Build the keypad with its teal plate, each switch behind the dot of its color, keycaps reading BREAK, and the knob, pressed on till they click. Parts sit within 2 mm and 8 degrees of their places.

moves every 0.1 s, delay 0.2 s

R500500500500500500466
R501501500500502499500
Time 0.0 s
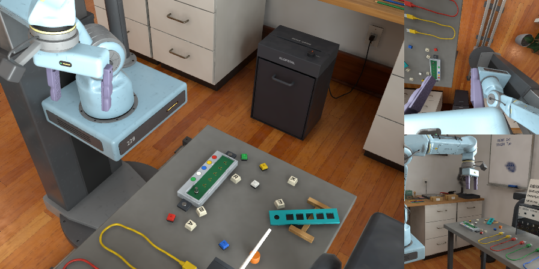C543 R440604382486599490402488517072e384567438

R504502500500506498500
R510506499499514496500
R518510499498523493500
R523513499499530491500
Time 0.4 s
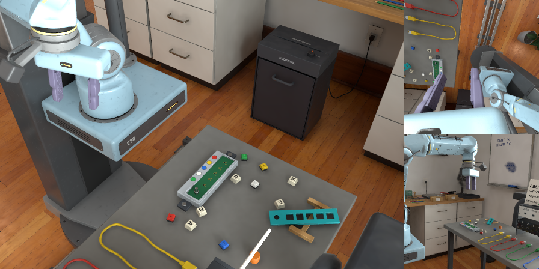C543 R441605382488599491403490524043e384567437

R526515499500535490500e508501491
R528516499500537490500e510498494
R528515500501537490500e507503489
R528515499502538489500e505508484
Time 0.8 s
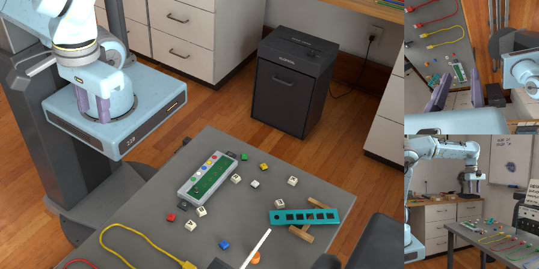C543 R450610381496600493420501560038e386569432

R528515498503538490500e505509483
R530515499504538490500
R531516497506539490500
R531515497507539490500
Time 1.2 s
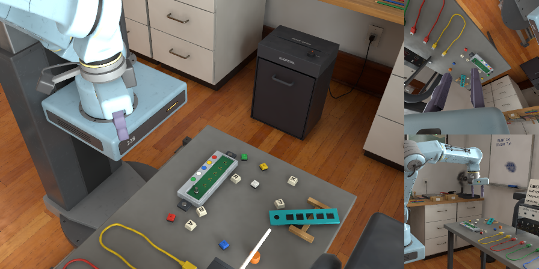C543 R464617381508599494471508595038e389571426

R532515497508540490500e511509483
R532515497510540490500
R532515496511540490500
R532514495512539491500
